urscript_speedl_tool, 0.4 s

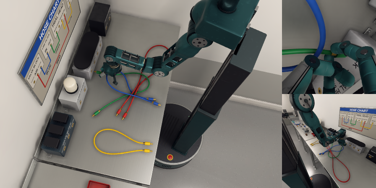R -145 1391 789, -50 86 13, -83 -51 22, 20, tips 0 30 105, 10 6 150, -11 6 150. Base. Camera 1440, 5 90 43, 100 -5 0

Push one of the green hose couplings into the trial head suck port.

speedl(in_tool([-0.005, 0.004, -0.016, -0.07, -0.08, -0.07]), a=5)
rq_move(246)
set_thumb([0.000, 0.000, 0.000])
set_index([0.000, 0.000, 0.000])
set_middle([0.000, 0.000, 0.000])
set_base([0.000, 0.000, 0.000])
